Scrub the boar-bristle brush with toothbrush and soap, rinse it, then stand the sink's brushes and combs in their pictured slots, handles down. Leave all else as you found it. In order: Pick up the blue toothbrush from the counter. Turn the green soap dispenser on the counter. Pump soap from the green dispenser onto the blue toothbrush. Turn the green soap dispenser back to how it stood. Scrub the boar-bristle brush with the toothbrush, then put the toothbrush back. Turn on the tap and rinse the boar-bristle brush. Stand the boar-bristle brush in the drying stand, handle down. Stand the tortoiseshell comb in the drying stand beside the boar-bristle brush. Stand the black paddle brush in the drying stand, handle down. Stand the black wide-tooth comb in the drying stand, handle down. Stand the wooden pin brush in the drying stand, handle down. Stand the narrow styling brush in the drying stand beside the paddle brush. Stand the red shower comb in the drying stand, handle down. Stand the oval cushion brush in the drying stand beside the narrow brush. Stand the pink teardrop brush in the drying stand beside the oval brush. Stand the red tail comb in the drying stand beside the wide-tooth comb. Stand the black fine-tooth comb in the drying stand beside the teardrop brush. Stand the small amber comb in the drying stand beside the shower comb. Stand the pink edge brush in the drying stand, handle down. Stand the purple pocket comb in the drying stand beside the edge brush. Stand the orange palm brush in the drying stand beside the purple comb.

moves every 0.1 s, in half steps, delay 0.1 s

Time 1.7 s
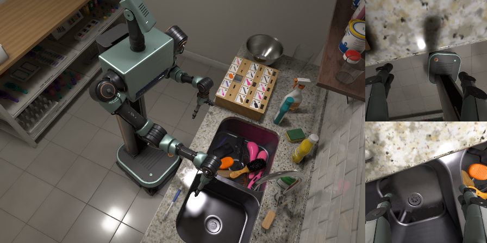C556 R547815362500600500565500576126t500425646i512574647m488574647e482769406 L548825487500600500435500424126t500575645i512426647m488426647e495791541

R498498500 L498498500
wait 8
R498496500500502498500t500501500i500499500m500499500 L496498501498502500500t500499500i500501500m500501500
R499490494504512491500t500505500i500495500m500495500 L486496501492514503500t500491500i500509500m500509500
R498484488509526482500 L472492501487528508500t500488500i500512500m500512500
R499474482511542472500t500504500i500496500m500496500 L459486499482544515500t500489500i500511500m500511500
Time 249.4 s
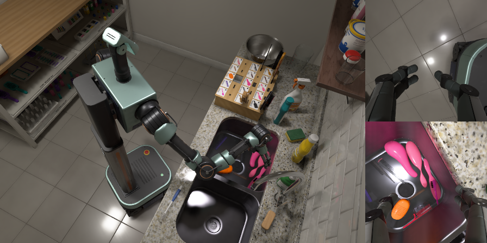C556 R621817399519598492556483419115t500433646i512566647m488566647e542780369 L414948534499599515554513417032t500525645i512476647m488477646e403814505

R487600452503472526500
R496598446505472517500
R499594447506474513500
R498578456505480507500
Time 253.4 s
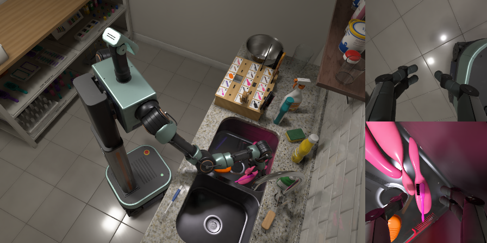C556 R625845391507599487540485410062t500455646i512535647m488534647e543786380 L414948534499599515554513417032t500525645i512476647m488477646e403814505

Rt500511500i500496500m500496500
R498498500t500508500i500499500m500499500
Rt500505499i500493499m500494499
Rt500503500i500498500m500499500
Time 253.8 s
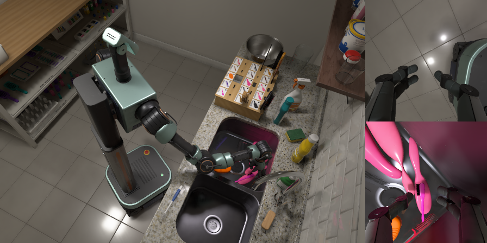C556 R625845391507599487540485410046t500466646i512530647m488529647e543786380 L414948534499599515554513417032t500525645i512476647m488477646e403814505

Rt500507498i500495499m500496499
Rt500515497i500491498m500491498
R495500505502502502500t500498500i500505500m500505500
R490506512509506503500t500494501m500507501
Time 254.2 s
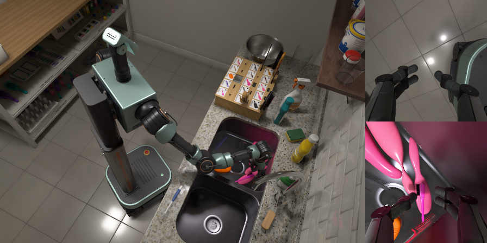C556 R625845391507599487540485410029t500476644i512523645m488523645e543786380 L414948534499599515554513417032t500525645i512476647m488477646e403814505

R488520514511506504500
R490538512509504503500
R493546507504502501500
R496544503
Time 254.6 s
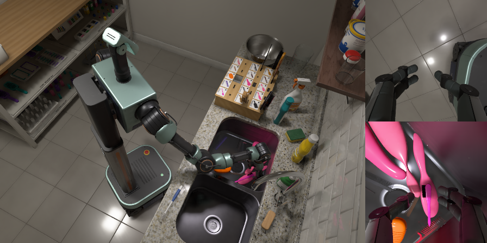C556 R623851394505600493537492407046t500468645i512531646m488531646e543787381 L414948534499599515554513417032t500525645i512476647m488477646e403814505

R498530500
R498520500
R498510500
hold
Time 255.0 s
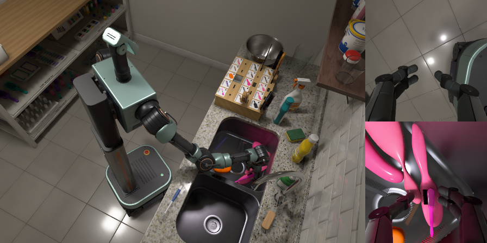C556 R623857394505600493537492407046t500468645i512532646m488531646e542788384 L414948534499599515554513417032t500525645i512476647m488477646e403814505

hold
Rt500504500i500496500m500496500
Ri500495500m500495500
Rt500504500
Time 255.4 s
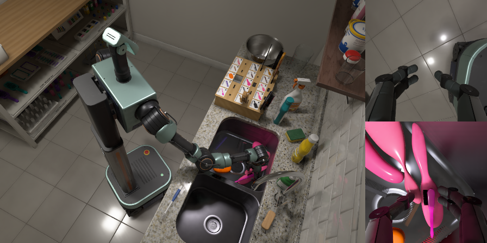C556 R623858394505600493537492407045t500468645i512531646m488531646e543788384 L414948534499599515554513417032t500525645i512476647m488477646e403814505

Rt500504500i500495500m500495500
Rt500504500i500495500m500495500
Rt500504500m500495500
R498500500t500504500i500496500m500495500
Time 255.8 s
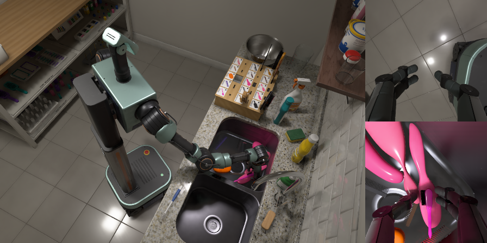C556 R623857394505600493537492407033t500474645i512524646m488526647e543788384 L414948534499599515554513417032t500525645i512476647m488477646e403814505

Rt500504500i500496500m500495500
Rt500504500i500496500m500495500
Rt500504500i500496500m500495500
Rt500504500i500496500m500495500
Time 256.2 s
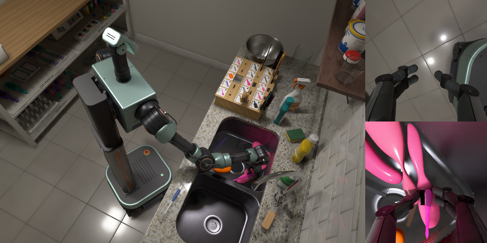C556 R623857394505600493537491407025t500479645i512520646m488524647e543788384 L414948534499599515554513417032t500525645i512476647m488477646e403814505

Rt500499500i500496500m500494499
Ri500501500m500494499
Ri500501500m500494499
Rm500494500
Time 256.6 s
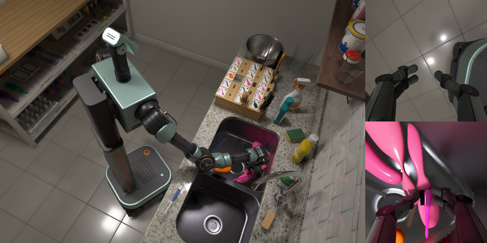C556 R623857394505600493537491407024t500478645i512518647m488522647e543788384 L414948534499599515554513417032t500525645i512476647m488477646e403814505

hold
Rm500494500
Rm500493499
Rm500493499
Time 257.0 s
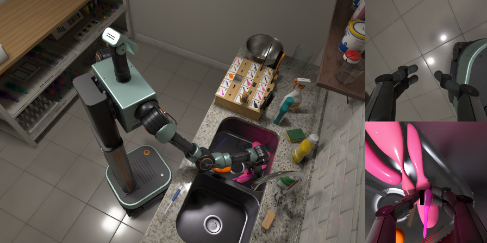C556 R623857394505600492537491407024t500478645i512519647m488520647e543788384 L414948534499599515554513417032t500525645i512476647m488477646e403814505

Rm500493499
Rm500493499
Rm500493499
Rm500493499
